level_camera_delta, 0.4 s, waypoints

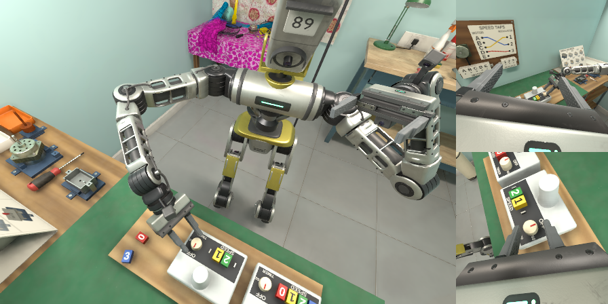R -57 593 192, 55 71 -43, -62 0 -78, 45. L 275 234 295, -82 7 -56, -53 25 81, 110. Base. Camera 678, 6 75 66, 100 -8 0

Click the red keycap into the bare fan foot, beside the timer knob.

R447492514499550500500 L500500500
